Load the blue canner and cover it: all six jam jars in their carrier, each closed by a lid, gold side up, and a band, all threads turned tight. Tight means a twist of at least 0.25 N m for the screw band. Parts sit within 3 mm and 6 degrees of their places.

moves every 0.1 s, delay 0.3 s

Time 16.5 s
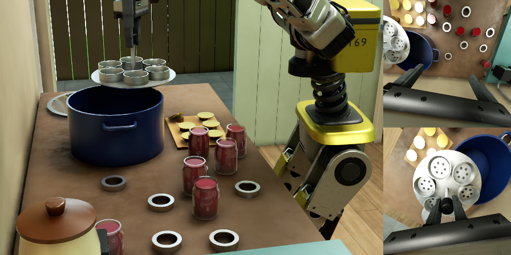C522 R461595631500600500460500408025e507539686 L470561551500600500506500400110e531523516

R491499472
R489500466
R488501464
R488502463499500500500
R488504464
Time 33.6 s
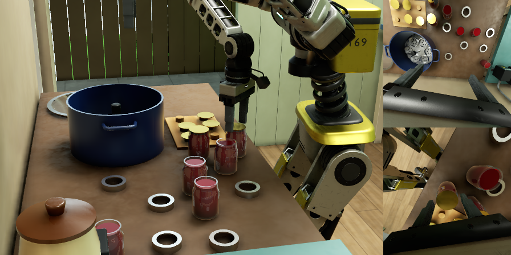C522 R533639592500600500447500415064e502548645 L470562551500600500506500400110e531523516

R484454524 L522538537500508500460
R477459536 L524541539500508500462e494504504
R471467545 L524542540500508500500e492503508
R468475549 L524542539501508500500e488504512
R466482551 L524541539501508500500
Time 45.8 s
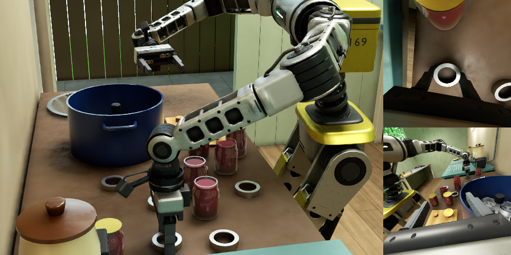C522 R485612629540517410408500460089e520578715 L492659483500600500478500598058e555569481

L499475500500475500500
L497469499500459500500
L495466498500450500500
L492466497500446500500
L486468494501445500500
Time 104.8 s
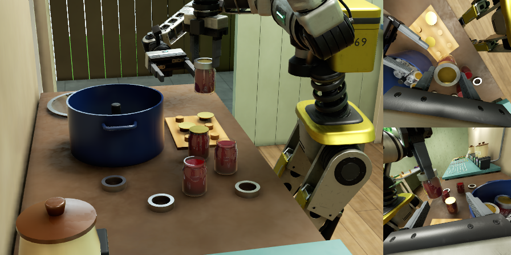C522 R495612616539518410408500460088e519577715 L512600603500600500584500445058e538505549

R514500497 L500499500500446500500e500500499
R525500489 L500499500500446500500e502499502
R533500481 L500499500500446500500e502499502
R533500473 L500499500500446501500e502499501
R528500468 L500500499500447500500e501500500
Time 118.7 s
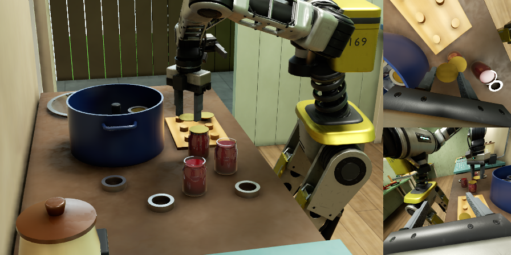C522 R518612666539517410408500460088e558571736 L501632584500600501578501438050e515542522

L503501437e548529450
L502501442e547524461
L501501456
L501500472
L500500487
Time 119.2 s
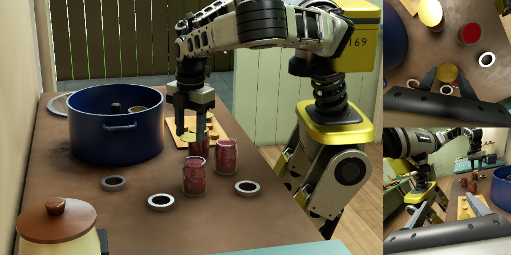C522 R518612666539517410408500460088e558571736 L503632550500600501578501438050e538552492

L499500496
hold
hold
hold
L500500500
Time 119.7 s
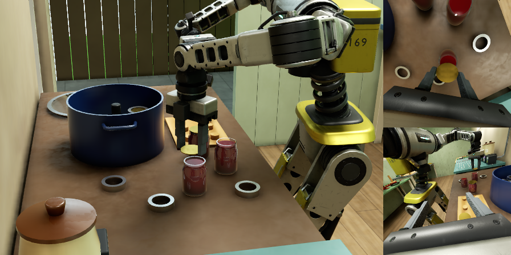C522 R518612666539517410408500460088e558571736 L504632537500600500578500438050e549556485

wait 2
L503508504
L506516507e495510501
L506518506e495512501
L503514503
L501508502
L500504501
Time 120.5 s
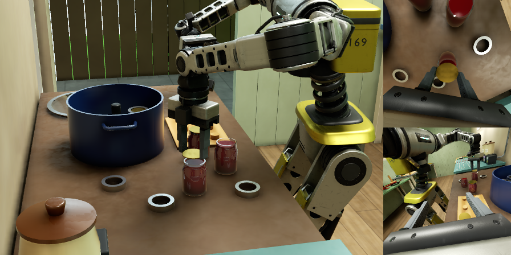C522 R518612666539517410408500460088e558571736 L505636539500600500578500438050e547558485

hold
L500500500500500500512
L500500500
hold
hold
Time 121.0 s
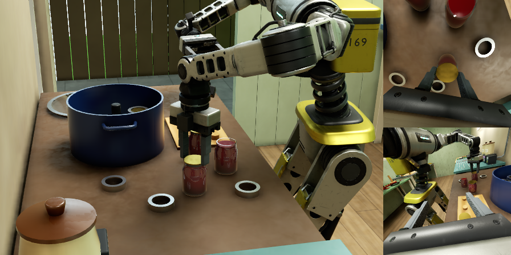C522 R518612666539517410408500460088e558571736 L506640539500600500578500438053e546560485

R500500500501500500500 L500499500
R500503498504500501500 L500492500
R500508495508500503478 L500484500
R500515491514500506500 L500478500
R499521488521500509500 L500477500
R498525486525500511500 L500485500
R497526485527500512500
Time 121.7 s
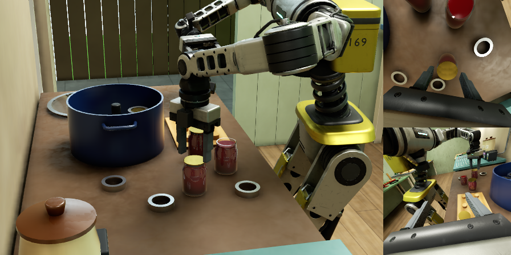C522 R518614665539523411408500460070e558571736 L505636540500600500578500438062e547559485

R497527485527500511500
R496526486527500511500 L500500500
R496526487528500512500
R496525488528500512500
R496524488528500512500e460498487
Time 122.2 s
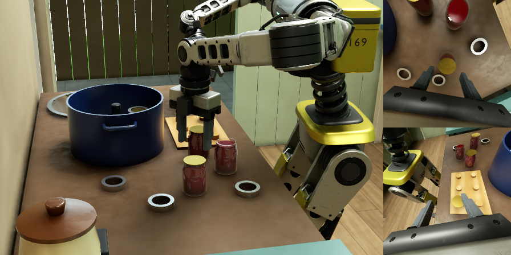C522 R517627658531566431408500460066e557570736 L506630539500600500578500438062e549557484

R496523488527500512500e451496479
R495521490526500511500e447500471
R496519491524501510500e448503466
R496514493518501508500
R498508496511501506500
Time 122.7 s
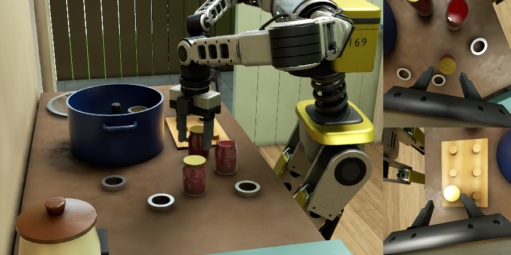C522 R515640651513595472409500459066e538570729 L506630539500600500578500438062e549557484

R499504499
R500501500501500501500
hold
hold
hold
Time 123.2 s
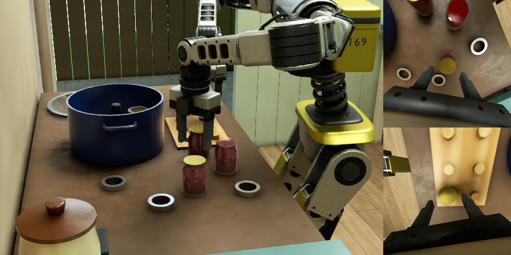C522 R514646648500600500408500460066e521571717 L506630539500600500578500438062e549557484

R500508500
R499516500
R499518500
R500514500
R500508500
R500504500
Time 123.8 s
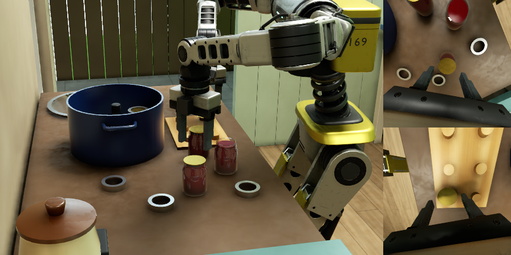C522 R513649648500600500408500460066e520573716 L506630539500600500578500438062e549557484

hold
hold
R500500500501500500481
hold
hold
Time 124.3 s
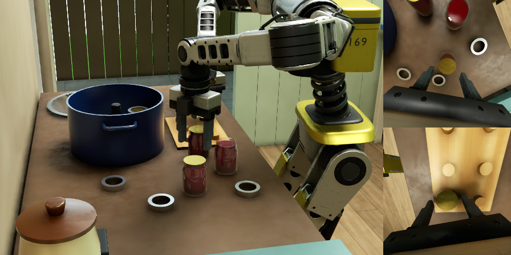C522 R513654648500600500408500460066e520575716 L506630539500600500578500438062e549557484

hold
R500499500
R500495500499500500495
R500489500
R500477500
R500465500
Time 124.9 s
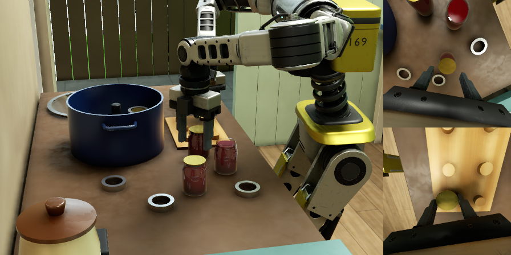C522 R513654648500600501408500460051e519575715 L506630539500600500578500438062e549557484

R500458500
R500458500
R500468500e502482500
R500480500
R500491500
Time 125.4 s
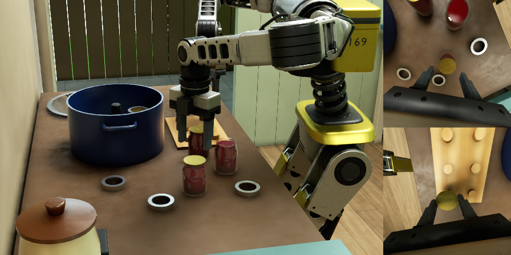C522 R513639648500600499408499460051e522568718 L506630539500600500578500438062e549557484

hold
hold
hold
B499500506
B498500515
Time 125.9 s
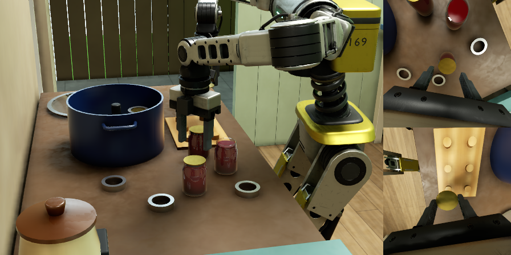C522 R513630648500600500408500460051e523563718 L506630539500600500578500438062e549557484

B497500527
L501500499 B497500537
R500500499 B496500547
B495500556
B494499564
B493499570
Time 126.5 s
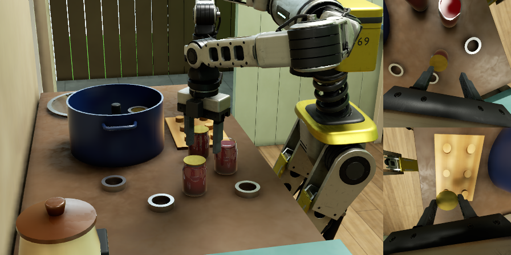C522 R512630642500600500411500454051e516563714 L512630534500600500583500444062e559557482

L500500500 B493500575
L501500499 B493500579
R500500499 B493499581
B492499581
B492500579
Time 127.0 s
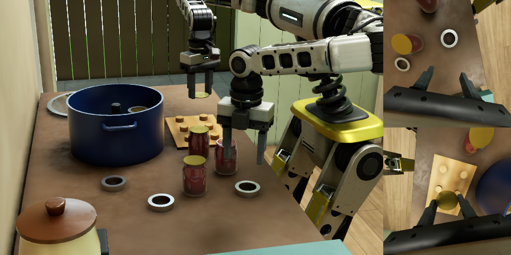C522 R509630623500600500425500434051e496563694 L535630518500600500594500465062e593557479

B493500576
B493499572
B494499566
B495500558
L499500500 B496500550
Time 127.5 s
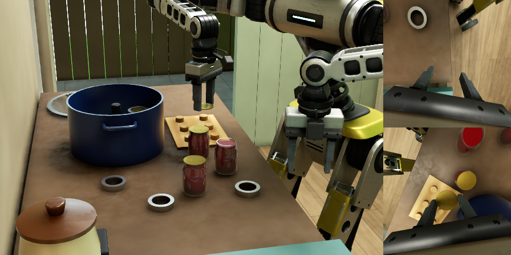C522 R512630600500600500448500415051e479563663 L568630507500600500600500494062e635558487

B496500541
R499500501 B497500531
B498500519
L499500500 B499500508
R500500501
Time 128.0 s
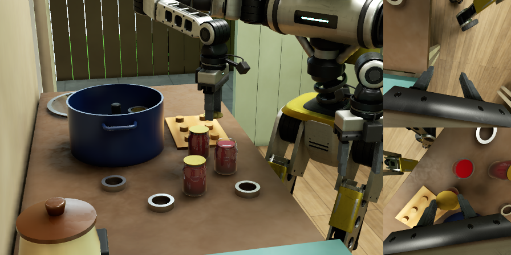C522 R518630585500600500466500406051e472563640 L592630506500600500599500515062e662557500

hold
hold
hold
R501501494
R503502486
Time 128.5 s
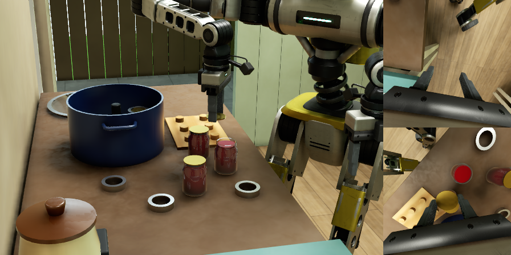C522 R519630583500600500470500405051e472563637 L595630506500600500598500518062e665557503

R506504474
R507505467
R506505471
R504503481
R502501491
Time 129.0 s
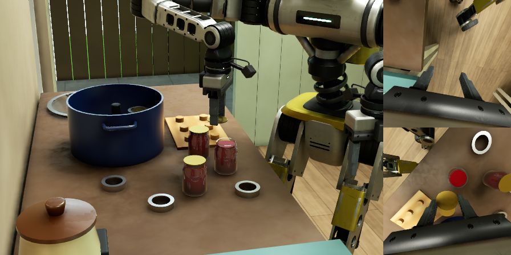C522 R520631577500600500470500405051e472563630 L596630506500600500598500518062e665557503

R501500497
hold
hold
hold
hold
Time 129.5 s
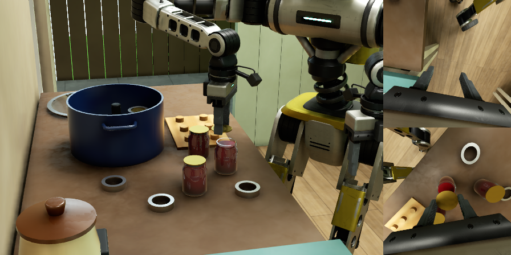C522 R522632568500600500470500405051e474564620 L596630506500600500598500518062e665557503

hold
R505509498
R509517496
R508518497
R504514498
R501509500
R500504500
hold
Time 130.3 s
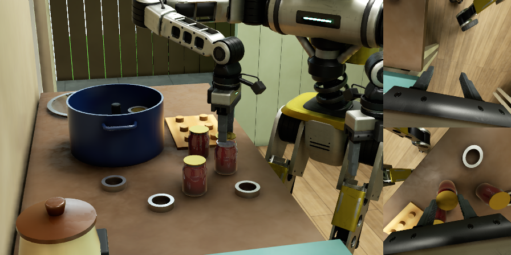C522 R525637567500600500470500405051e474567617 L596630506500600500598500518062e666557503

R500500500501500500513
hold
hold
hold
hold
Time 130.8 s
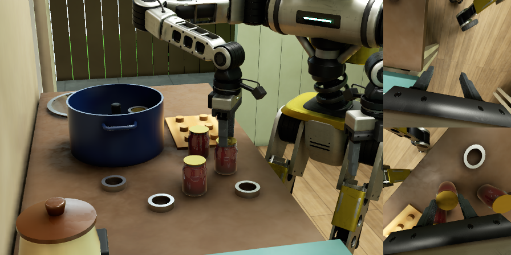C522 R525640567500600500470500405063e475569616 L596630506500600500598500518062e665557503

R500496500 L498499501503499501500
R501490499500499500500 L496498503508498502525
R503484493500493500500 L493495505516496503500
R506482485500485500512e506487484 L489493507522494504500
R512487468500474500500 L486491507526492507500
R518496454500466500500 L485490508528492508500
